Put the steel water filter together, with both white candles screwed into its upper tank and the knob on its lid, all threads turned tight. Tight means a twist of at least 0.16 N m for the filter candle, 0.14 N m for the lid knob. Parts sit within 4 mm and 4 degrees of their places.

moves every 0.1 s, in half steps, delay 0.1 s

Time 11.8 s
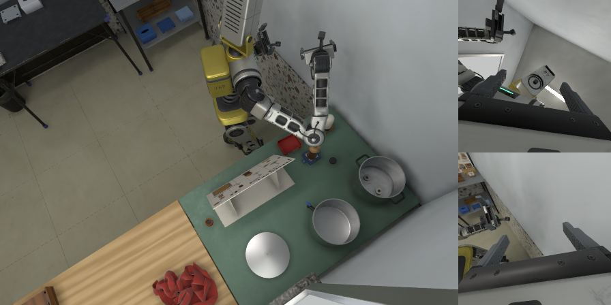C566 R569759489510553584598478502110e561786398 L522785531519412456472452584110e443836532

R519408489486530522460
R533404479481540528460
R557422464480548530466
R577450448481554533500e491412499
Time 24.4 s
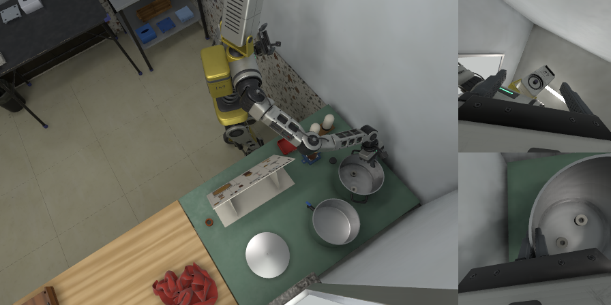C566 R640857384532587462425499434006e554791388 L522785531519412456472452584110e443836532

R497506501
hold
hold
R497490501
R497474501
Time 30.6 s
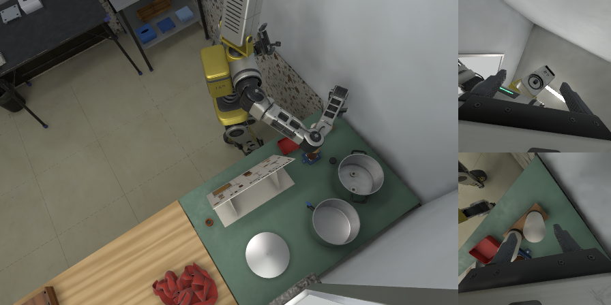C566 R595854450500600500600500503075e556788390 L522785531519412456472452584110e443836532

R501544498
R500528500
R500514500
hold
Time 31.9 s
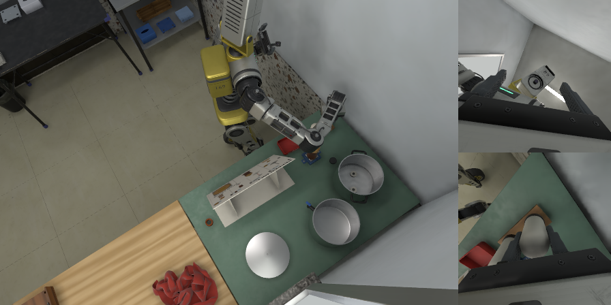C566 R595859449500600500600500503047e556789390 L522785531519412456472452584110e443836532

R517426452498480499500
R528418425500466500500
R532420411499458502500
R535426406499450502500
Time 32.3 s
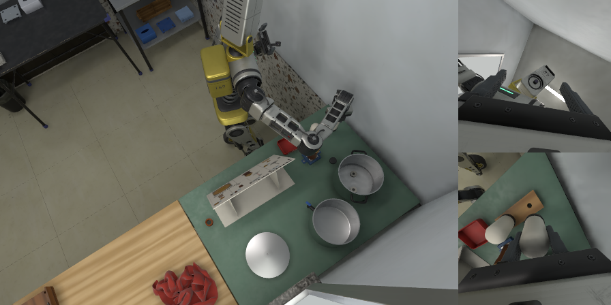C566 R600843435500600500597500525047e552781383 L522785531519412456472452584110e443836532

R536432402500444500500
R536436397500442500500
R536440397498440499500
R539442397498440499500
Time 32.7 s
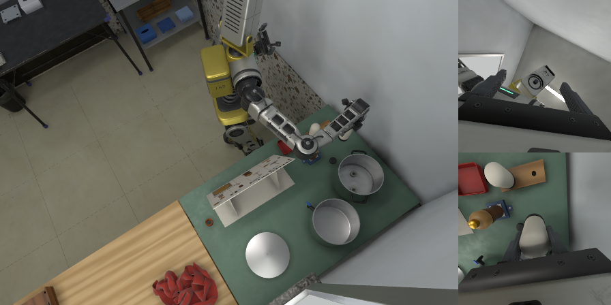C566 R608829414500600500578500563047e546775377 L522785531519412456472452584110e443836532

R539448394500440500500
R539458389500444500500
R540472388498450499500
R535498403497460501500
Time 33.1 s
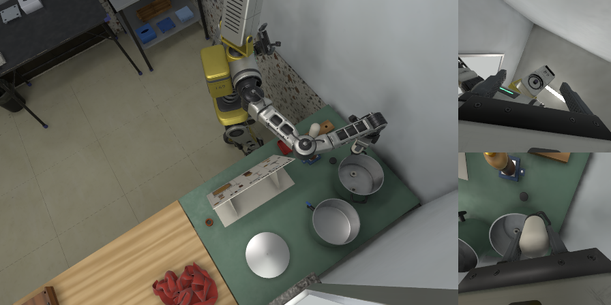C566 R617820390500600501547499588047e546772376 L522785531519412456472452584110e443836532

R526528435498472499500
R515538467498482499500
R506522487
hold
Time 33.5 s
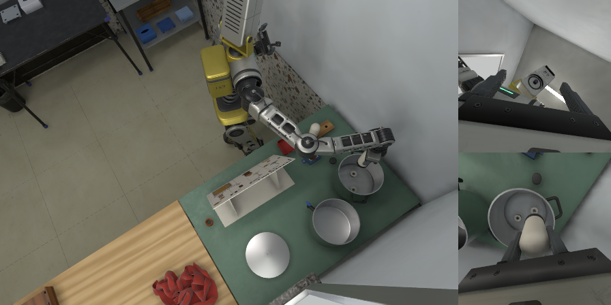C566 R621825381500600500534500594047e548774378 L522785531519412456472452584110e443836532

hold
hold
hold
R500520500
R500542500
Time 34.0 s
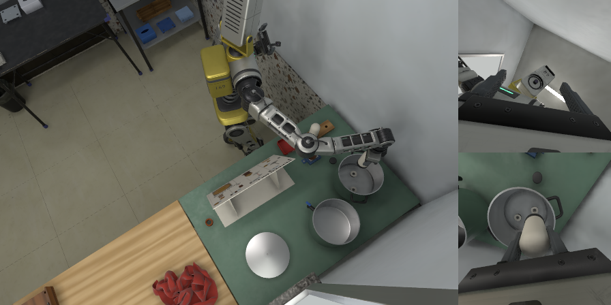C566 R621825381500600500534500594047e548774378 L522785531519412456472452584110e443836532

R500564500
R500576500
R500584500
R502584501
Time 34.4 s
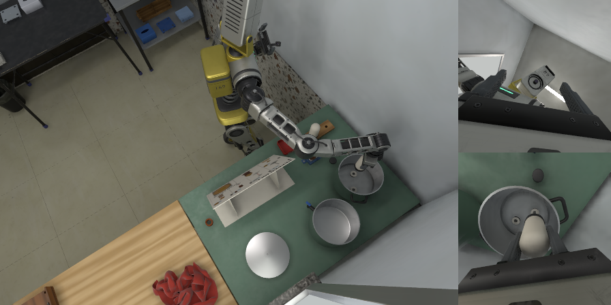C566 R620840381500600500534500594047e549780379 L522785531519412456472452584110e443836532

R500580500
R500572500
R500554500
R500534500
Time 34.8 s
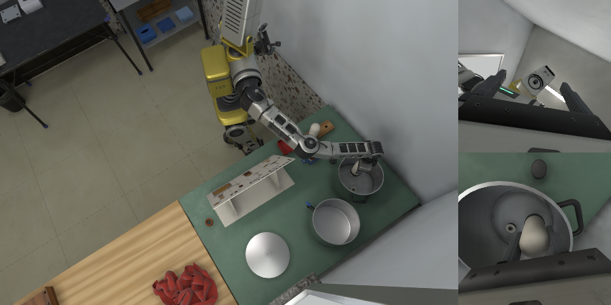C566 R621857381500600500534500594047e551786383 L522785531519412456472452584110e443836532

R500520500
R500514500
R499508502
hold
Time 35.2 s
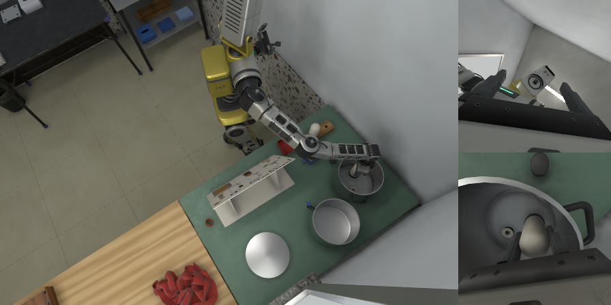C566 R621861381500600500534500594047e551787384 L521785531519412456472452584110e443836532

hold
R499504502500546500500
R499504502500592500500
R499504502500612500500e503494499
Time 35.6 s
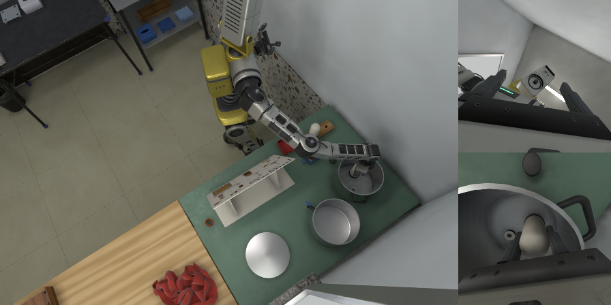C566 R621861381500600500562500578047e551787384 L521785531519412456472452584110e443836532

R499504502500614500500
R499504502500616500500
R499504502500616500500
R499504502500614500500
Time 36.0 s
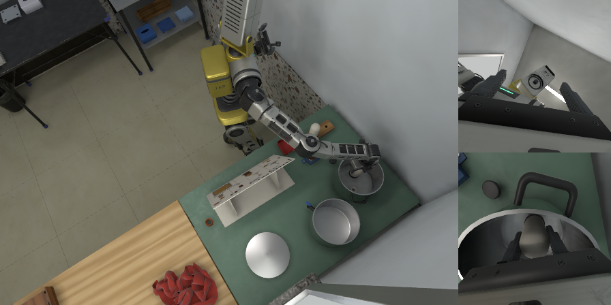C566 R621861381500600500600500506047e551786384 L521785531519412456472452584110e443836532

R499504502500614500500
R499504502500616500500
R499504502500616500500
R499504502500614500500
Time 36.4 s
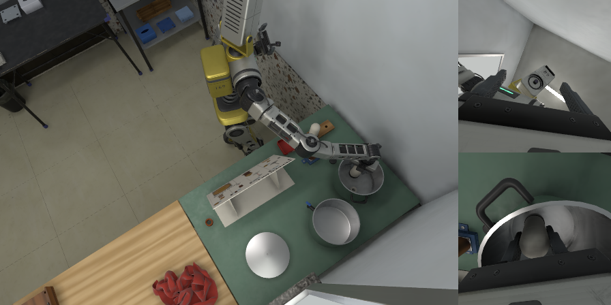C566 R621861381500600500571500430047e551787384 L521785531519412456472452584110e443836532

R499504502500614500500
R499504502500616500500
R499504502500616500500
R499504502500614500500
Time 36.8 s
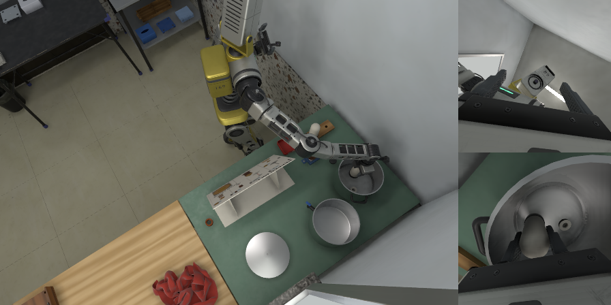C566 R621861381500600500495500400047e551787384 L521785531519412456472452584110e443836532

R499504502500614500500
R500504500500616500500
R500504500500616500500
R500504500500614500500
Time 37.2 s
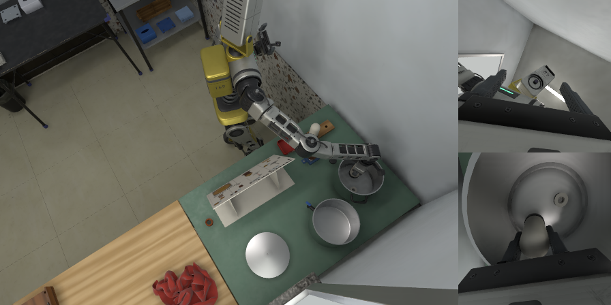C566 R621861381500600500423500437047e551787384 L521785531519412456472453584110e443836532

R500504500498614499500
R500504500498616499500
R500504500498616499500
R500504500498614499500
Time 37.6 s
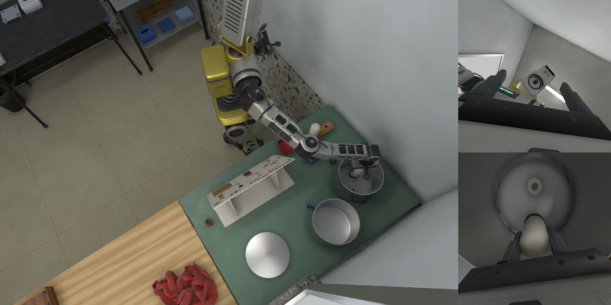C566 R621861381500600500401500515047e551788384 L521785531519412456472452584110e443836532

R500504500498614499500
R500504500500616500500
R500504500500608500500e500496500
R499504502500568500500
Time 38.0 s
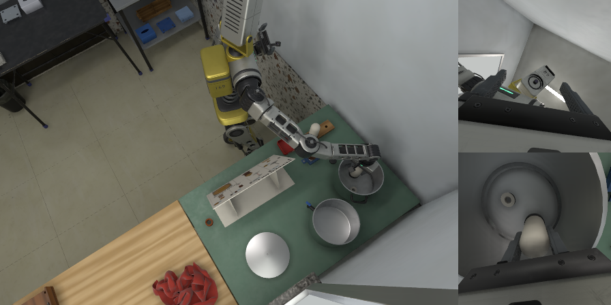C566 R621861381500600500443500582047e551788384 L521785531519412456472453584110e443836532

R499504502500526500500
hold
hold
R500500500
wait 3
R500500500500500500515
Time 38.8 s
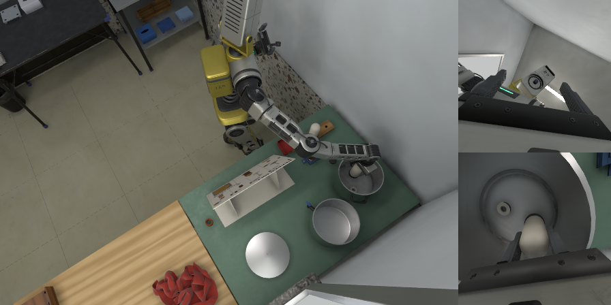C566 R621861381500600500453500588047e551787384 L522785531519412456472452584110e443836532

hold
R500500500500496500500
R500502500500460500500
R497504501500414500500
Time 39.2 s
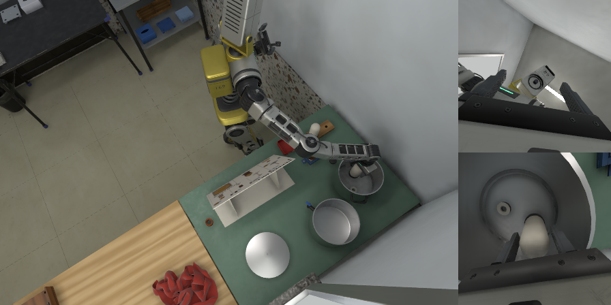C566 R621861381500600500449500586062e551787384 L522785531519412456472452584110e443836532

R497504501500388500500
R500500500498380499500
R500498500498378499500
R500500500500378500500
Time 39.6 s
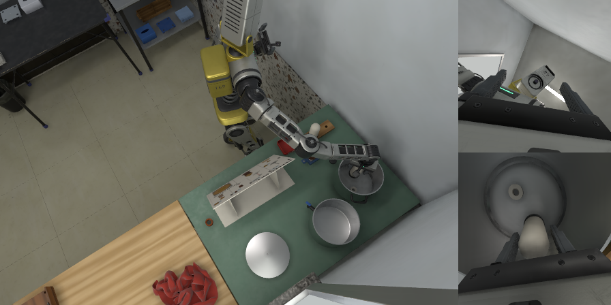C566 R620862381500600500402500522062e551787383 L522785531519412456472452584110e443836532

R500500500500378500500
R502500501500378500500
R500500500500380500500
R500500500500380500500
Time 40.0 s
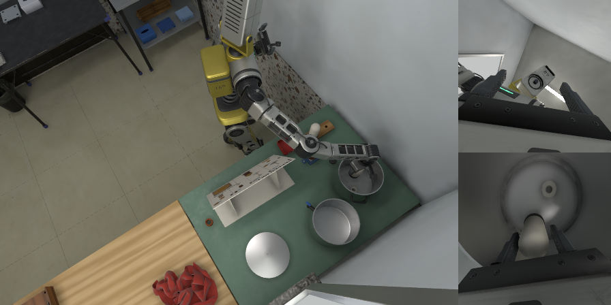C566 R620862381500600500422500437062e551787384 L522785531519412456472452584110e443836532

R500500500500378500500
R500498500500378500500
R500498500500378500500
R500500500500378500500
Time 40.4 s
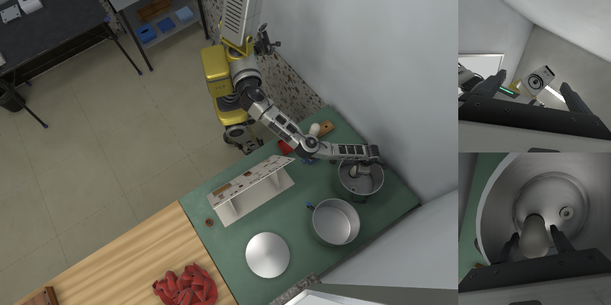C566 R620862381500600500500500400062e551787383 L522785531519412456472452584110e443836532

R500500500500380500500
R500500500500380500500
R500500500500378500500
R500500500500378500500
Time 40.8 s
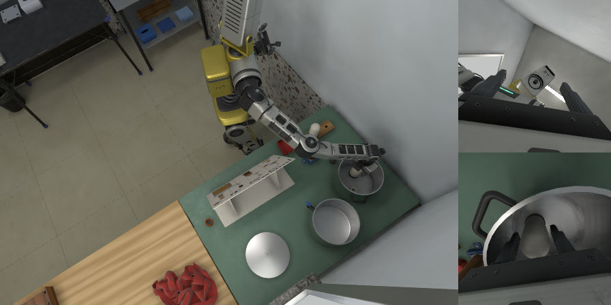C566 R620862381500600500578500437062e551787384 L522785531519412456472452584110e443836532

R500500500500378500500
R500500500500380500500
R500498500500380500500
R500498500500378500500
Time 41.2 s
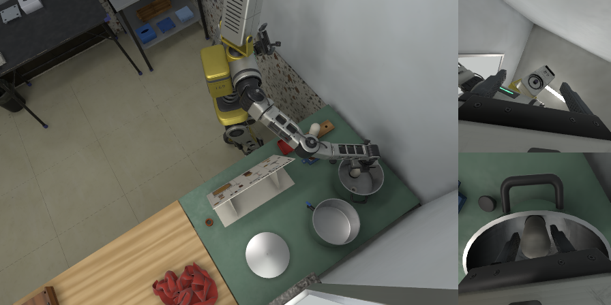C566 R620862381500600500598500521062e551787383 L522785531519412456472452584110e443836532

R500500500500378500500
R500500500500382500475
R500500500500420500500
R500500500500466500500
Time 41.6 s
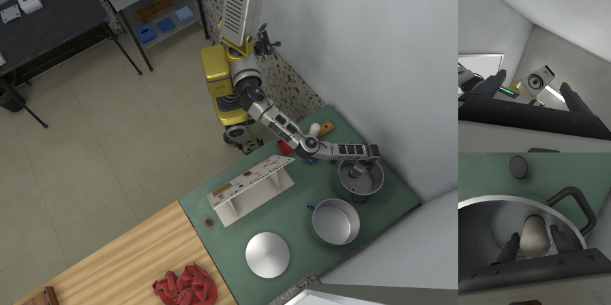C566 R620861381500600500548500588047e551787383 L522785531519412456472452584110e443836532

hold
hold
R500500500500516500500
R500502500500538500500
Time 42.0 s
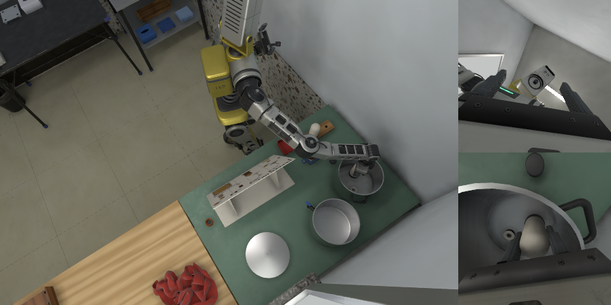C566 R620861381500600500543500590047e551787383 L522785531519412456472452584110e443836532

R500502500500570500500
R500502500500598500500
R501502498500612500500e502494501
R501502498500616500500
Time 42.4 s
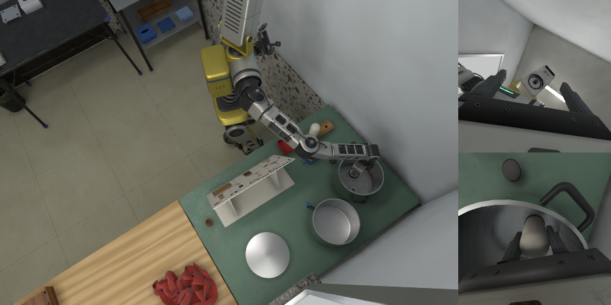C566 R620861381500600500585500553047e551787384 L522785531519412456472452584110e443836532

R499502497500618500500
R498502499500618500500
R498502499500618500500
R498502499500618500500
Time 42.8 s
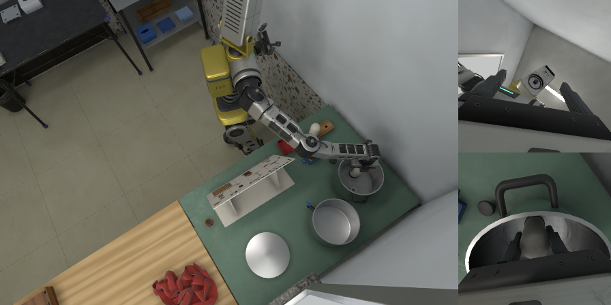C566 R621861381500600500595500470047e551787384 L522785531519412456472452584110e443836532

R498502499500618500500
R498502499500618500500
R497502498500618500500
R496502499500618500500
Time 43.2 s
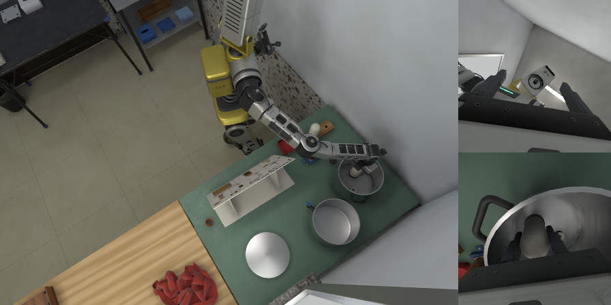C566 R621861381500600500539500408047e551787384 L522785531519412456472452584110e443836532

R497502501500618500500
R498502499500616500500
R500502500500616500500
R499502502500618500500
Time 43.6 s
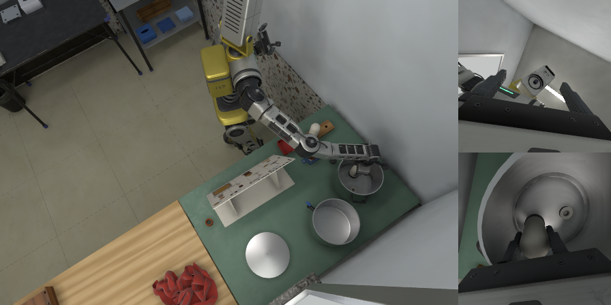C566 R621862381500600500455500411047e551788384 L522785531519412456472452584110e443836532

R499502502500618500500
R499502502500618500500
R499502502500618500500
R501502503500618500500
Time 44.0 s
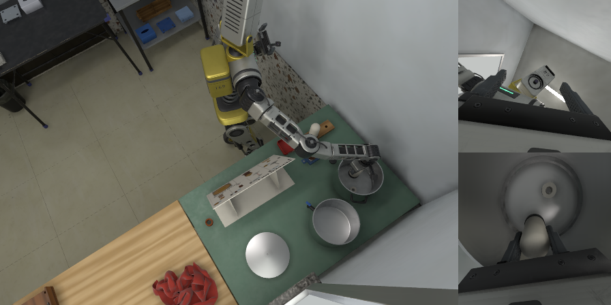C566 R620862381500600500403500477047e551788384 L521785531519412456472452584110e443836532

R501502503498616499500
R502502501498616499500
R502502501500618500500e502494501
R503502502500614500500
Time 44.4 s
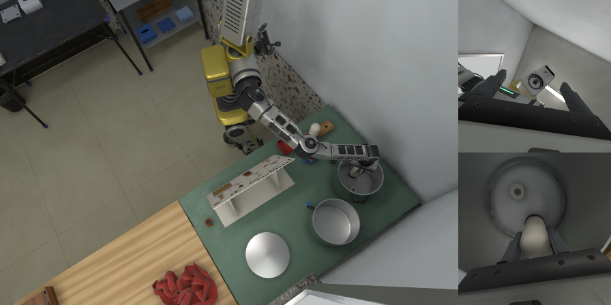C566 R620862381500600500419500559047e551788383 L521785531519412456472452584110e443836532

R503502502500578500500
R502502501500534500500
R502502501
hold
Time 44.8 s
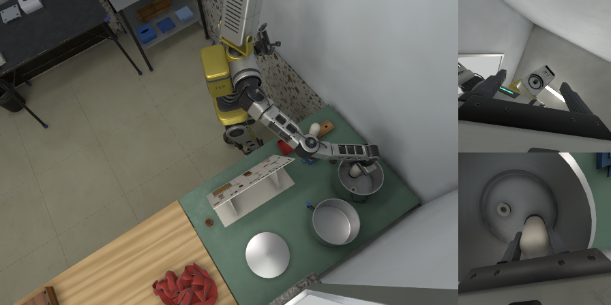C566 R620862381500600500454500589047e551787383 L521785531519412456472452584110e443836532

R502502501500498500515
hold
hold
hold
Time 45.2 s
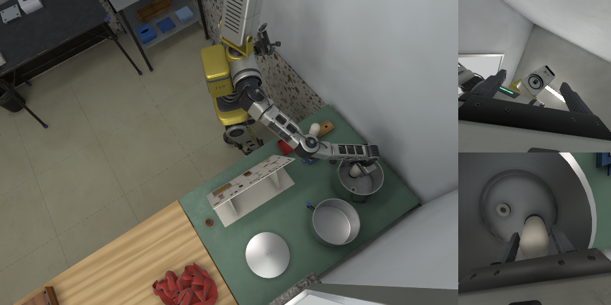C566 R620862381500600500454500589062e551787384 L522785531519412456472452584110e443836532

R500498500500498500500
R500500500500464500500
R500500500500418500500
R500500500500394500500
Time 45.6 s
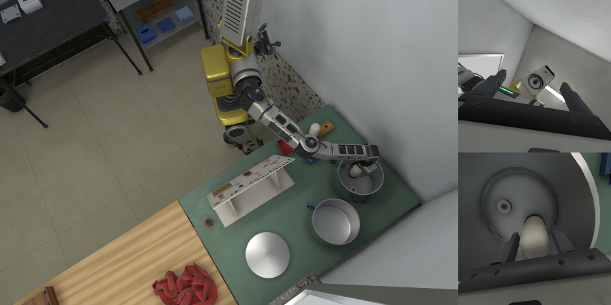C566 R620862381500600500431500572062e551787384 L522785531519412456472452584110e443836532

R502500501500388500500
R502500501500388500500
R500498500500388500500
R499498497498388499500
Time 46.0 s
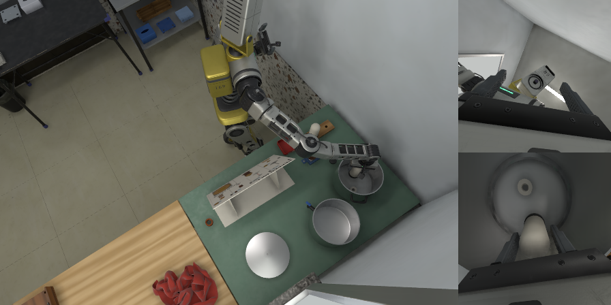C566 R620862381500600500400500498062e551787384 L522785531519412456472452584110e443836532

R499500497498388499500
R500502500500388500500
R502500501500388500500
R502500501500388500500
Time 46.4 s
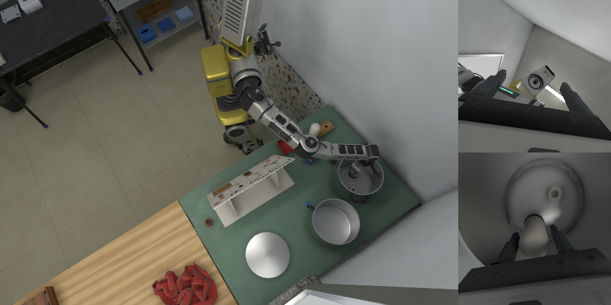C566 R620862381500600500434500425062e551787384 L522785531519412456472452584110e443836532

R500500500500386500500
R500500500500386500500
R500500500500388500500
R500500500500388500500
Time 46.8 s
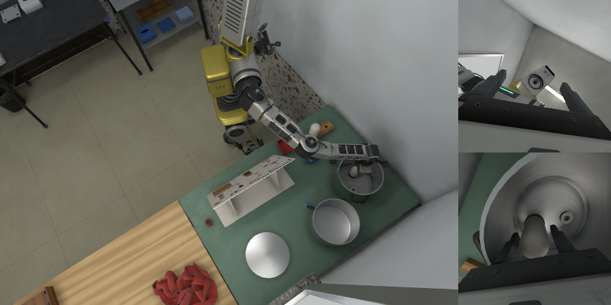C566 R620862381500600500511500401062e551787384 L522785531519412456472452584110e443836532

R500500500500388500500
R500500500500388500500
R500500500500388500500
R500498500500388500500
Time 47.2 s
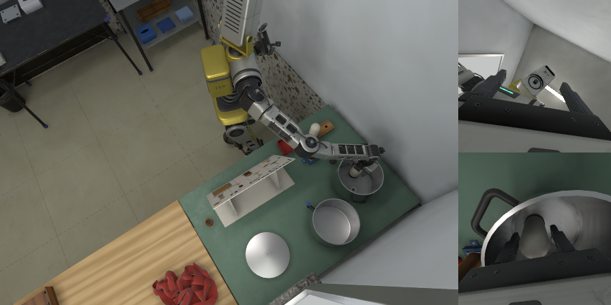C566 R620862381500600500581500441062e551787384 L522785531519412456472452584110e443836532

R500498500499388502500
R500500500500388500500
R500502500500388500500
R498500499500388500500
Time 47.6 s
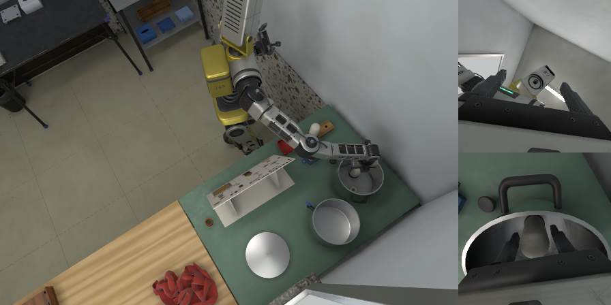C566 R620862381500600500598500519062e551787384 L522785531519412456472452584110e443836532

R500500500500388500500
R500500500500388500500
R500500500500390500475
R500500500499424502500
